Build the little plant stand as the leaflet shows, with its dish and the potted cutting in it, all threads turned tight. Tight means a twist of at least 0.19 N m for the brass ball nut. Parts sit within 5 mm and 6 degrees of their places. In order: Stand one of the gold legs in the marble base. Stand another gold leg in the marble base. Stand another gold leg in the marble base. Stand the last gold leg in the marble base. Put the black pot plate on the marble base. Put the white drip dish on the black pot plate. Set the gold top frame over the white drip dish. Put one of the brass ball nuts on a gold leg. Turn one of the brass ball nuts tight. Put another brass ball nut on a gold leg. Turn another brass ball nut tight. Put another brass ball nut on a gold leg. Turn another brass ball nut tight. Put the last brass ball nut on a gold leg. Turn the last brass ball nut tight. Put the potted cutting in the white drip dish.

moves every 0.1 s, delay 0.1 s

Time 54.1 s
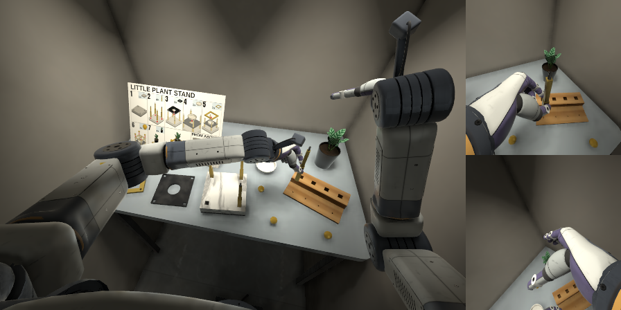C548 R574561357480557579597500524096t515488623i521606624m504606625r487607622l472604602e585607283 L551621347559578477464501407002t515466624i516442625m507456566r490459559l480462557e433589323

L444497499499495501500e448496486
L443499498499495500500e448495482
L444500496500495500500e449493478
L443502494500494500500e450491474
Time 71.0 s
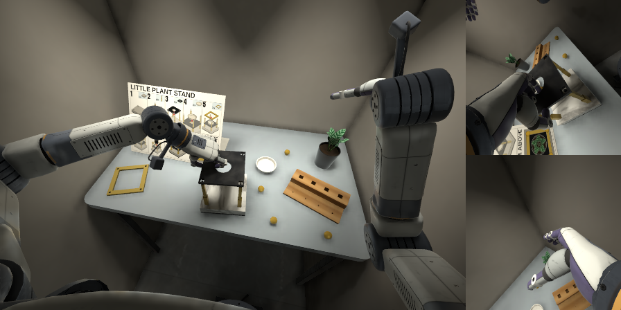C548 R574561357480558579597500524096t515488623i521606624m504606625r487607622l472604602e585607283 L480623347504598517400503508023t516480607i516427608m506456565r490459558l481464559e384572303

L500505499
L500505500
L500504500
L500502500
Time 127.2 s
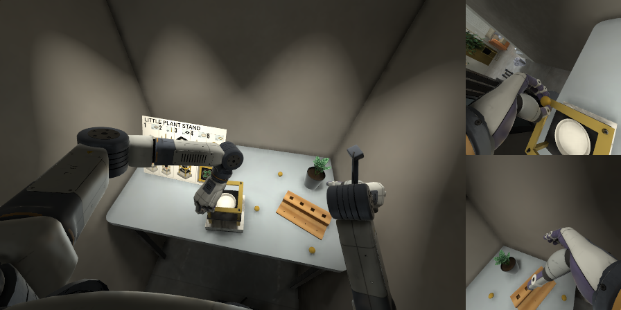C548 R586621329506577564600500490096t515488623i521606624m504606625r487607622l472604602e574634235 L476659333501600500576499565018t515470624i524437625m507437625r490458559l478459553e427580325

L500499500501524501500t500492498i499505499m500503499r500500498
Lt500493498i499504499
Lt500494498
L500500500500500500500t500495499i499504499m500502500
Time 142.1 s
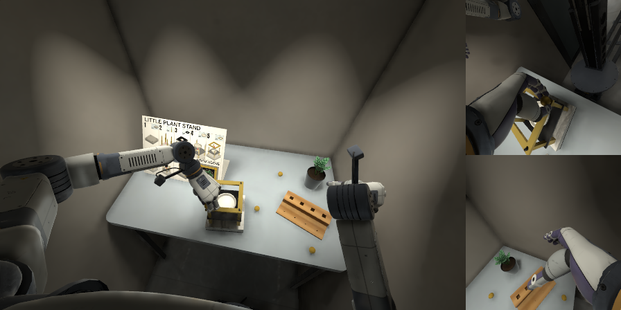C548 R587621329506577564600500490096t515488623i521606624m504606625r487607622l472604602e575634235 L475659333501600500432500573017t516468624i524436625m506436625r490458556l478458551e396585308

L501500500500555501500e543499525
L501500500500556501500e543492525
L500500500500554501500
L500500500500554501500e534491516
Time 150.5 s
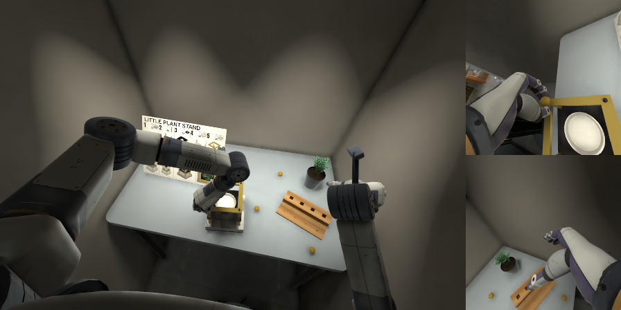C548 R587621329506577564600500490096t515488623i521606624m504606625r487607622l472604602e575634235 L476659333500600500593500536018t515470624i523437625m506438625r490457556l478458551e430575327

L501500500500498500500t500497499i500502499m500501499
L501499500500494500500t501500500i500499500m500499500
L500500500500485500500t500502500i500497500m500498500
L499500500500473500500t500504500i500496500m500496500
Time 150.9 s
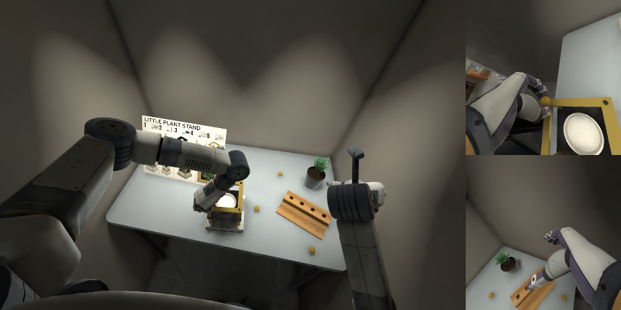C548 R586621329506576564600500490096t515488623i521606624m504606625r487607622l472604602e574634236 L476659333500600500591500542020t515471624i524436625m506436625r490457556l478458551e430576327

L499500500500461500500t500504500i500496500m500496500
L499500500500453500500m500496500r500501501l500501501e483506494
L499500500500448500500i500498500m500497500r500501502
L499500500500447500500r500502506l501502505
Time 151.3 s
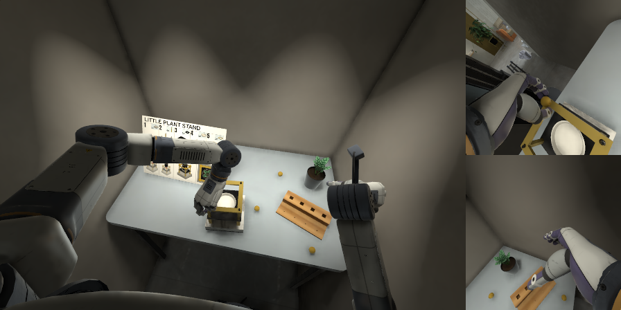C548 R586621329506577564600500490096t515488623i521606624m504606625r487607622l472604602e574634236 L476659333500600500551500586028t515475624i524432625m506432625r490457556l478459551e425579325

L499500500500447499500r500501504l501501504e467505487
L499500500500447499500r500501506
L499500500500447499500r500501505l500501504
L499500500500447499500e458501477
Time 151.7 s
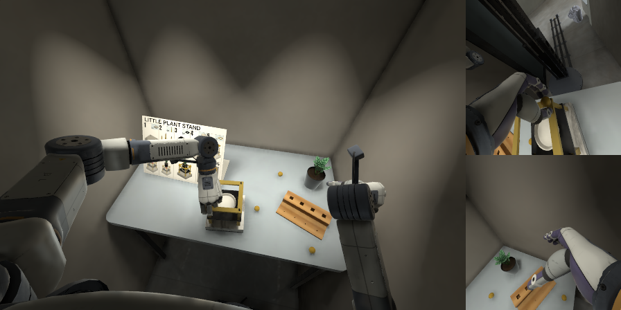C548 R587621329506576564600500490096t515488623i521606624m504606625r487607622l472604602e575634235 L476659333499600500476500597030t515475624i524431625m506430625r490459563l478460556e412581320

L499500500501447500500
L500500499501447500500r500500501l501500501
L500500499501448499500e462493474
L500500499501451499500
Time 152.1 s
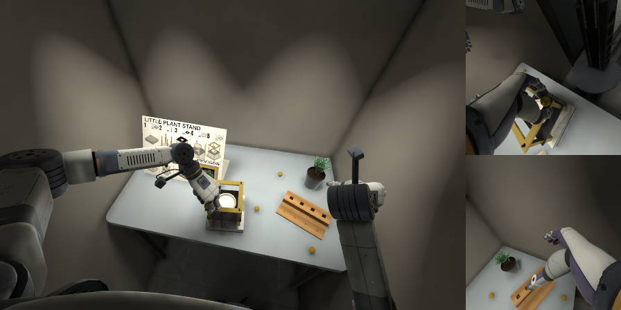C548 R587621329506577564600500490096t515488623i521606624m504606625r487607622l472604602e575634235 L475659333499600500415499552030t515475624i524431625m506430625r490460566l479461559e396581310

L500500499501455499500
L500500498501460499500
L501500498501464499500e485501483
L502499498500466499500e488514478
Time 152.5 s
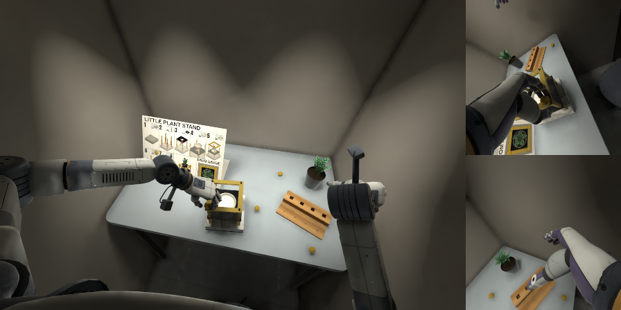C548 R587621329506576564600500490096t515488623i521606624m504606625r487607622l472604602e575634236 L475659333499600500400499491030t515475624i524431625m506430625r490460566l479461559e385578302

L501500498500464499500e491528471
L500500499500462500500
L500500500500460500500
R500500500 L501499501501454500500
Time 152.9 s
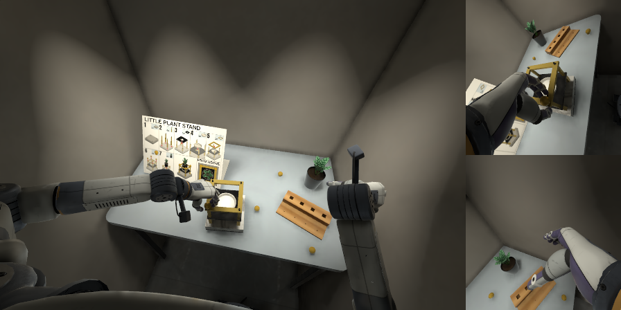C548 R587621329506576564600500490096t515488623i521606624m504606625r487607622l472604602e575634236 L475659332500600499423499436030t515475624i524431625m506430625r490460566l479461559e382589290

L501500501501450500500
L502500500501447500500
L501500500500446501500
L501500500500445501500
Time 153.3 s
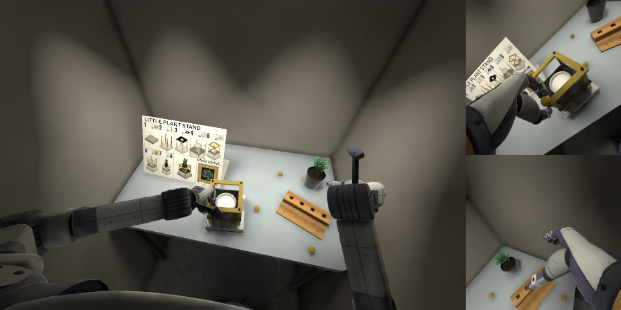C548 R587621329506577564600500490096t515488623i521606624m504606625r487607622l472604602e575634236 L476659333501600500488500401030t515475624i524431625m506430625r490460566l479461559e392607284

L501500499500449501500
L502501498500458501500
L501501499499470502500e535519501
L501501499499484502500
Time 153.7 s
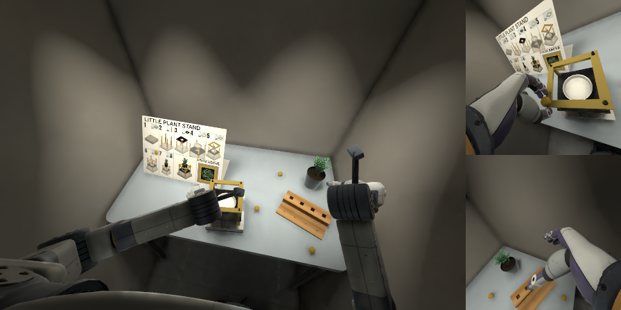C548 R586621329506577564600500490096t515488623i521606624m504606625r487607622l472604602e574634236 L476659332501600501544500410030t515475624i524431625m506430625r490460566l479461559e406619281

hold
hold
hold
L500500500500500500500t500495500i500504500m500505500
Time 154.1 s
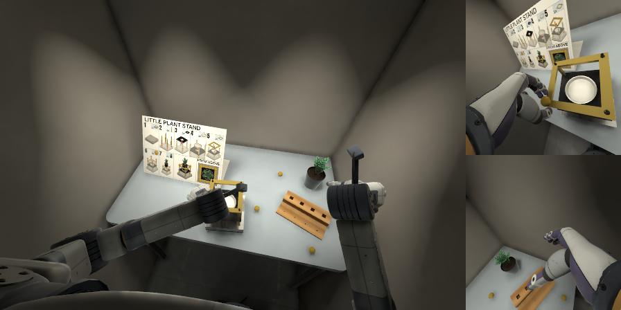C548 R586621329506577564600500490096t515488623i521606624m504606625r487607622l472604602e575634235 L476659332500600500551500414030t515475624i524431625m506430625r490460566l479461559e411621282

hold
Li500504500m500505500
Lt500496500i500504500m500505500
Lt500499500i500504500m500505500
Lt500501500i500502500m500501500
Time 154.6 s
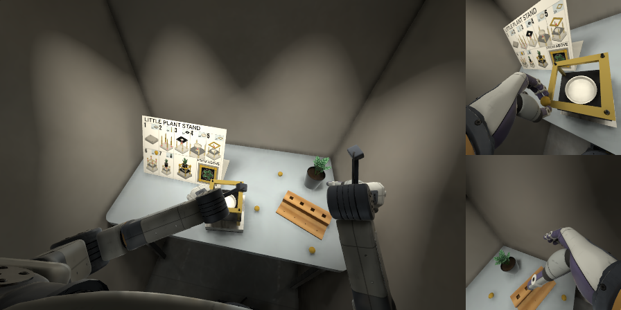C548 R586621329506577564600500490096t515488623i521606624m504606625r487607622l472604602e575634235 L476659332500600500552500414020t515471625i524436625m506437626r490460566l479461559e411621282

Lt501489497i499504499m500505498r500500499
L500500499t503474491i498510497m500511495r500500497l500499498
Lt504464483i497516493m499517491l500500497
Lt504466484i497517493r500500497l501500497
Li497518493m499518491r500500497l501499498
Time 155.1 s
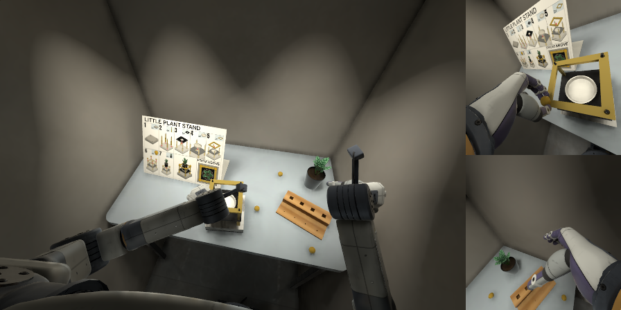C548 R586621329506577564600500490096t515488623i521606624m504606625r487607622l472604602e574634235 L476659332500600500551500414016t515468624i523437625m506438625r490460564l479461557e411621282

Lt503467485l501499498
Lr500500497l500500498
Ll500500498
Lr499500497l500500498
hold
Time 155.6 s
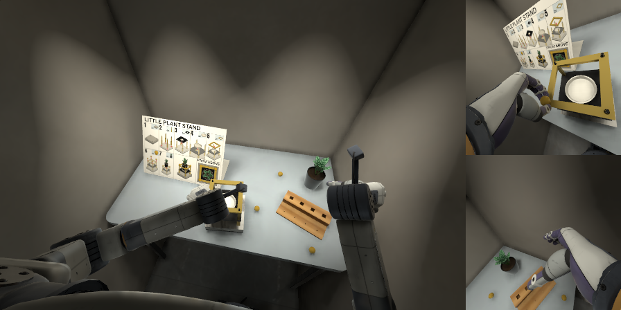C548 R586621329506577564600500490096t515488623i521606624m504606625r487607622l472604602e575634235 L476659332500600500551500414015t516468624i523437625m506438625r490460558l479460553e411621282

Lr500499498l500499498
L500499500
hold
Lr499499499l500499499
hold
hold
Lt502467485r500498499
L500498500
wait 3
Ll501501505
hold
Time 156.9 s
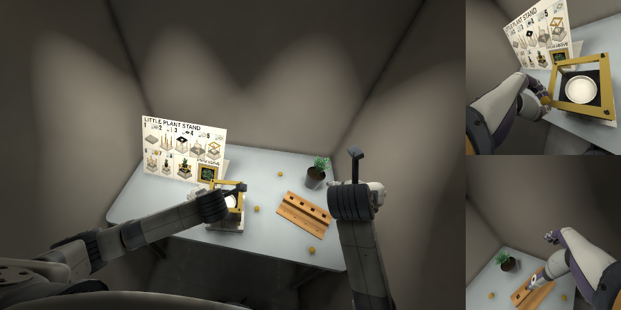C548 R586621329506577564600500490096t515488623i521606624m504606625r487607622l472604602e575634235 L476659332500600500551500414015t515468624i523437625m506438625r490457556l478458550e411621282

Ll501502504
Ll502502503
Ll502502502
Ll502502502
hold
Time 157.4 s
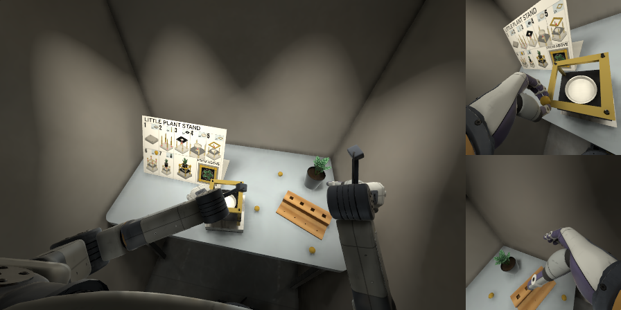C548 R586621329506577564600500490096t515488623i521606624m504606625r487607622l472604602e575634235 L476659332500600500551500414015t515468624i523437625m506438625r490456556l480463557e411621282

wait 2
L500499499500509500500
L500499499500520500500
L499499500500535500500
L499499500500546500500e453465505
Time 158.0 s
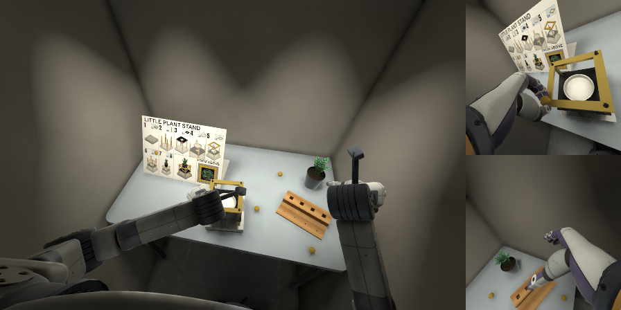C548 R586621329506577564600500490096t515488623i521606624m504606625r487607622l472604602e574634235 L476659332500600500534500406015t515468624i523437625m506438625r490456556l480463558e402617282

L498499499500552500500
L499499500499553500500
L500499500499553499500
L500499499499552499500
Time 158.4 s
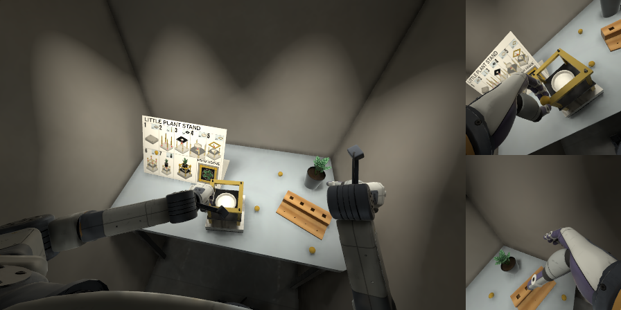C548 R587621329506576564600500490096t515488623i521606624m504606625r487607622l472604602e575634235 L476659332499600500460499408015t515468624i523437625m506438625r490456556l480463558e386599285

L499499499500547499500e483460517
L499499500500541499500
L499499501499538499500
L500499501499537499500e504470526
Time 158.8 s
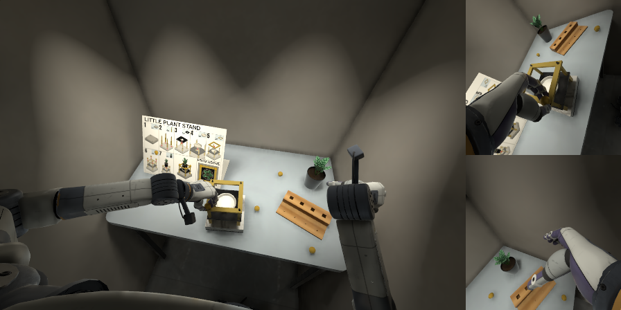C548 R587621329506577564600500490096t515488623i521606624m504606625r487607622l472604602e575634235 L475659332499600500416499446015t515468624i523437625m506438625r490456556l480463558e381588291

L500498501500535499500e509471528
L499499502500536500500
L500499501499538500500
L500498500499540500500
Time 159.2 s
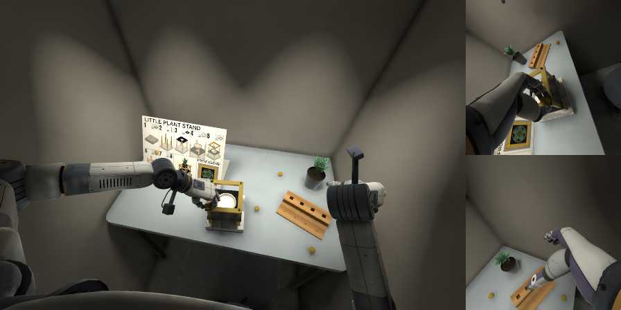C548 R586621329506577564600500490096t515488623i521606624m504606625r487607622l472604602e574634235 L475660332499600500400499502015t515468624i523437625m506438625r490456556l480463558e386578302

L500498500500544500500
L501498500500549500500
L501498500500552500500e536504527
L501498500500552500500
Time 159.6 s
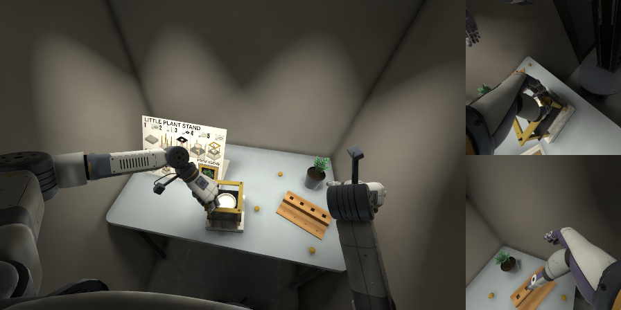C548 R587621329506577564600500490096t515488623i521606624m504606625r487607622l472604602e575634235 L475660332500600500418500557015t515468624i523437625m506438625r490456556l480463558e394581308

L501498500500552500500
L501498499500554501500e543498524
L500499499500553501500
L500498500500553501500
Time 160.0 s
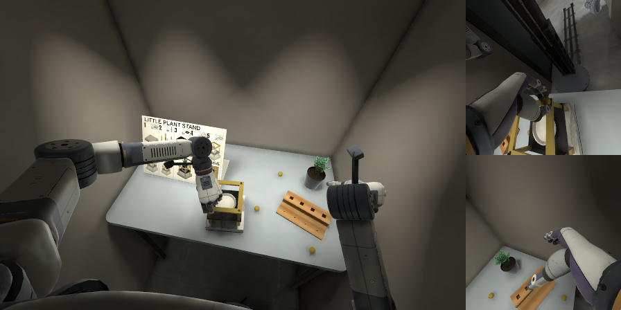C548 R586621329506577564600500490096t515488623i521606624m504606625r487607622l472604602e575634235 L476659332501600500490500599015t516468624i523437625m506438625r490456556l480463558e415581321

L500498500500546501500e530494513
L500499499501536501500
L499498499501526501500
L499498499500518500500
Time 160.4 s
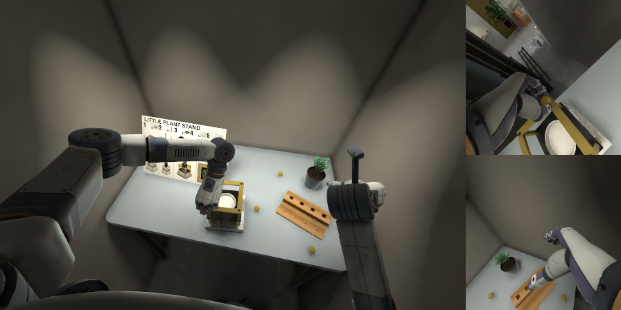C548 R586621329506577564600500490096t515488623i521606624m504606625r487607622l472604602e574634235 L476659333500600500545500589014t520468624i522437625m506440625r490456556l480463558e423580324

L499499500500511500500
hold
L499498500500502501500
hold
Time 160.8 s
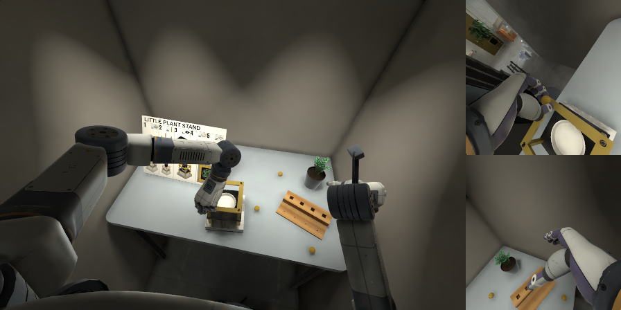C548 R586621329506577564600500490096t515488623i521606624m504606625r487607622l472604602e574634235 L476659333500600500560500580014t523467624i522436625m506442624r490456556l480463558e425579325

hold
L499498500500506500500
L499498500500515500500
L499498500500520500500
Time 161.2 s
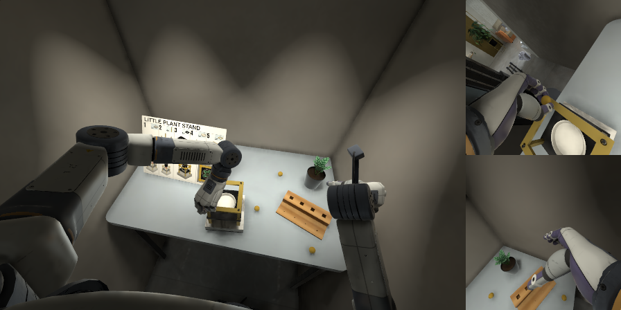C548 R586621329506577564600500490096t515488623i521606624m504606625r487607622l472604602e574634235 L476659332500600500563500578013t523467624i522436625m506442624r490456556l480463558e426579325

L499498500500522500500e508492504
L500498500500518500500
hold
hold
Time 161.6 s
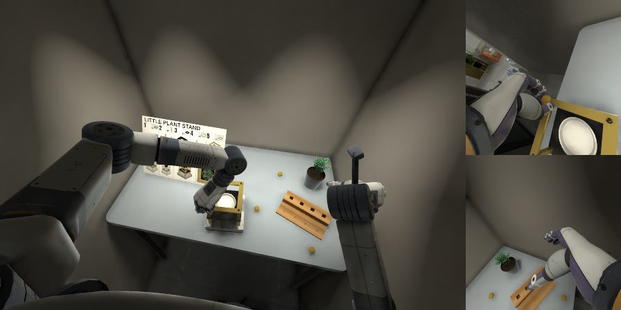C548 R586621329506576564600500490096t515488623i521606624m504606625r487607622l472604602e574634235 L476660332500600500582500558012t526466624i522436625m505443624r490456556l480463558e428577327

hold
L499498501501499500500t497471487i499518493m500511493l501502503
L499498501501497500500t496486496i500508498m500505497l500501501
L499498501500492500500t500501500i500499500m500499500l500499499
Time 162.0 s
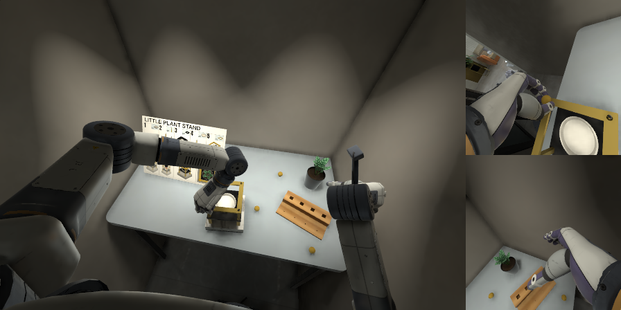C548 R586621329506577564600500490096t515488623i521606624m504606625r487607622l472604602e574634235 L476660332500600500582500557012t526466624i522436625m505443624r490456556l481463558e429577327

L499498501500487500500t499503500i500498500m500497500l500499499
L499499501500479500500t499504500i499496500m500496500l500499499
L499500501500472500500t495507500i500493500m500491500r500502503l500499500
L500501501500464500500t492507501i501495500m501490501r500501503
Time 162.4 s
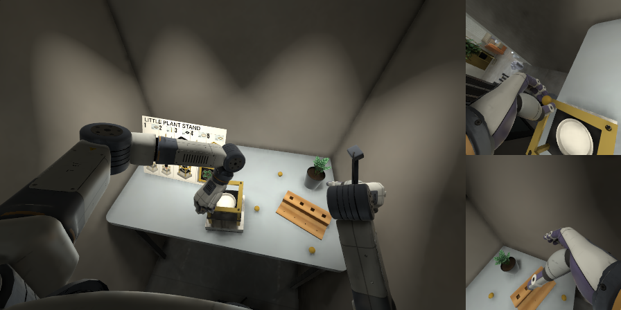C548 R586621329506576564600500490096t515488623i521606624m504606625r487607622l472604602e574634235 L476659333500600500570500571019t526470624i522433626m505439624r490456555l480463558e427578326

L500501501500460500500t492504501i502500500m501491501r500501505l500499501e480504493
L500500500500464500500t494501500m501497500r500501503
L499500500500472500500r500503504l500499501
L500500500500484499500t498500500m500502500r500502504
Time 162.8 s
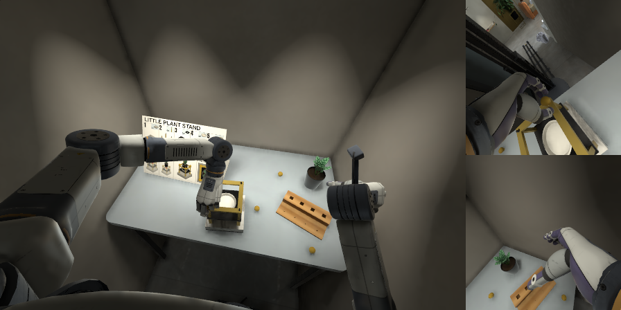C548 R587621329506577564600500490096t515488623i521606624m504606625r487607622l472604602e575634235 L476659333499600500524500597032t518476625i523430626m506429625r490458560l479462559e420580323

Lr500502503
Lt499500500r500500502
Lr500500502
hold
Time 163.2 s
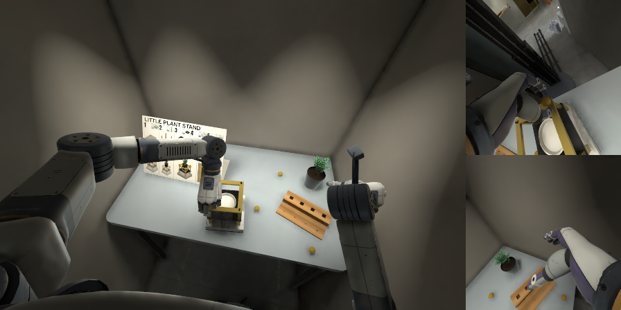C548 R587621329506576564600500490096t515488623i521606624m504606625r487607622l472604602e575634236 L476659333500600500510500599030t516476625i523430626m506431625r490461564l479461559e417581322

Lr500499501
Lr500499501
L500501499
hold
hold
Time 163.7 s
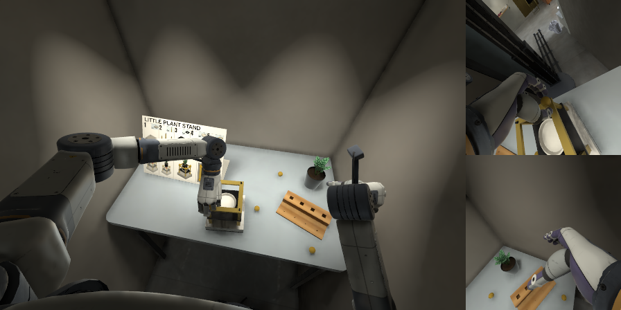C548 R586621329506577564600500490096t515488623i521606624m504606625r487607622l472604602e574634235 L476659333500600500511500599030t515476624i523430626m506431625r490460566l479461559e417581322

hold
Lt500495500i500506500m500505500
L500499500
Lt500495500i500506500m500505500
Lt499498500i500506500m500505500
Lt499501500i500502500m500505500
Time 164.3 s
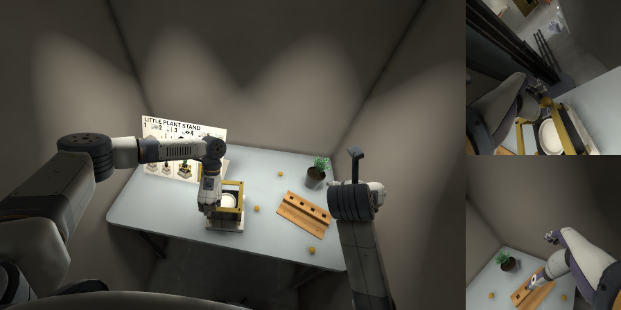C548 R586621329506577564600500490096t515488623i521606624m504606625r487607622l472604602e575634235 L476659333500600500511500599021t516472625i524436626m506436625r490460566l479461559e417581322

Lt500493498i500504498m500502499
Lt502478493i498510496m499507496r500500498l500499498
Lt504467487i497516494m499513493r500500497l501500497
Ll501500497
Li498517494m500514494r500500497l501500497
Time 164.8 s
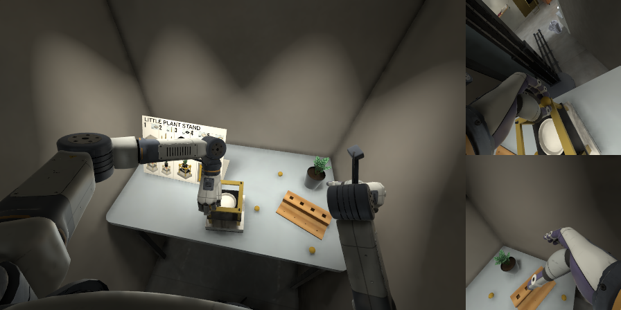C548 R586621329506577564600500490096t515488623i521606624m504606625r487607622l472604602e575634235 L476659333500600500511500599016t515469624i523438625m506438625r490460564l479461557e417581322

Lt503469487i498518494r500500497
Li497518493r500500497l500500498
Lt504468486m499514493r500500497l500500498
Lt504467485i496518493l500500498
